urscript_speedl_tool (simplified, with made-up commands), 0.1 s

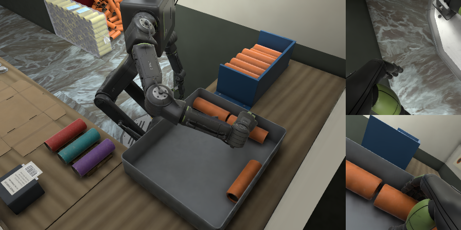R 265 833 752, 5 91 41, 55 -37 75, 71, tips 16 4 125, 21 90 125, 4 90 125, -12 90 121, -28 91 108. L -11 1330 1525, -63 72 30, -74 -67 8, 96, tips 15 12 123, 21 -106 124, 4 -106 125, -13 -107 122, -28 -104 102. Base. Camera 1685, -1 71 70, 100 1 0

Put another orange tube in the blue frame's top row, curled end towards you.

right: speedl(in_tool([0.006, -0.051, -0.018, 0.00, 0.00, 0.00]), a=5)
right: rq_move(68)
right: set_thumb([0.000, 0.000, 0.000])
right: set_index([0.000, 0.000, 0.000])
right: set_middle([0.000, 0.000, 0.000])
right: set_ring([0.000, 0.000, 0.000])
right: set_little([0.000, 0.000, 0.000])
left: speedl(in_tool([0.000, 0.000, 0.000, 0.00, 0.00, 0.00]), a=5)
left: rq_move(0)
left: set_thumb([0.000, 0.000, 0.000])
left: set_index([0.000, 0.000, 0.000])
left: set_middle([0.000, 0.000, 0.000])
left: set_ring([0.000, 0.000, 0.000])
left: set_little([0.000, 0.000, 0.000])
set_base([0.000, 0.000, 0.00])
